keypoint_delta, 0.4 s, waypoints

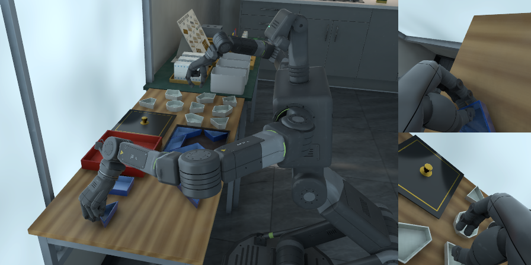R 4 631 1573, 0 100 -1, -98 0 21, 22, tips 15 29 125, 24 65 125, 6 65 125, -10 41 66, -21 39 60. L -285 773 867, 9 99 8, 77 -12 63, 0, tips 15 -38 124, 24 -50 125, 6 -53 125, -10 -40 62, -21 -39 56. Base. Camera 797, 1 49 87, 100 -2 0

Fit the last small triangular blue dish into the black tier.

R500500500504500499496500501i500500500m500500500r500500500l500500500 L522470542511499490497500496t502487496i498507498m500505498r500499496l500499497 B500500500
